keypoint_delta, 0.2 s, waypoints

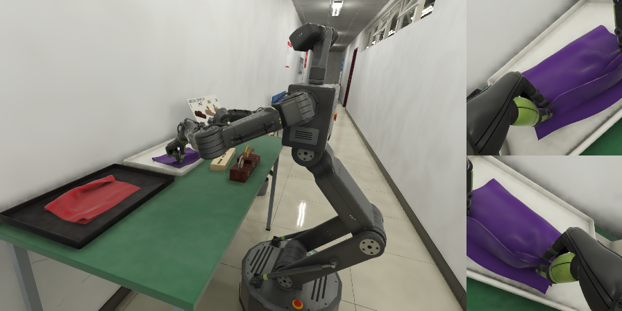R -153 422 1266, -6 99 -14, -92 0 39, 0, tips 15 38 125, 16 53 126, 6 44 66, -10 41 59, -21 40 53. L -234 430 1111, 6 99 14, 84 2 -55, 0, tips 15 -40 125, 16 -55 126, 6 -43 70, -10 -40 62, -21 -39 56. Base. Camera 1235, 2 33 94, 100 -6 0

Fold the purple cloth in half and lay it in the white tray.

R500500500t501516495i503485494m500500498r500501498l500501499 L500500500t501485495i502515495m500500498r500500498l500500498 B500500500
